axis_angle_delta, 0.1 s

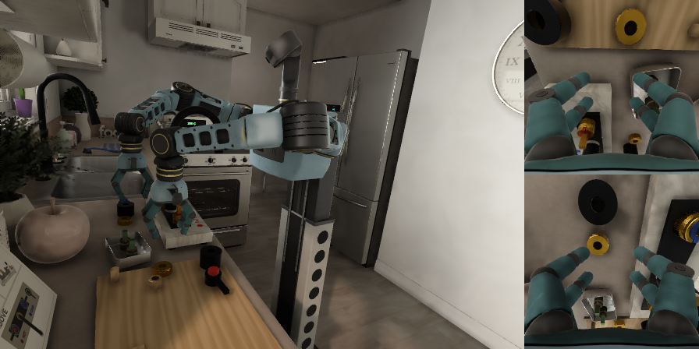R 534 -122 95, -1 5 -100, -100 5 1, 51, tips 19 -34 131, 19 34 131, -19 33 131, -19 -34 131. L 495 147 88, -1 -7 -100, 100 -6 0, 51, tips 19 34 131, 19 -34 131, -19 -33 131, -19 34 131. Base. Camera 677 818 412, -54 -81 -24, -84 53 9

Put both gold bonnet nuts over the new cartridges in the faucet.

right position: 2.4 0.4 -3.9; rotation: -0.95 -0.27 -0.18 2.7; gripper: 5.2; thumb: 0.0 -0.1 0.0; index: 0.0 0.1 0.0; middle: 0.0 0.0 0.0; ring: 0.0 0.1 0.0
left position: 2.2 5.0 -2.4; rotation: 0.97 -0.22 0.00 3.0; gripper: 5.2; thumb: 0.0 0.0 0.0; index: 0.0 -0.1 0.0; middle: 0.0 0.0 0.0; ring: 0.0 0.0 0.0
base: 0.0 0.0 0.0
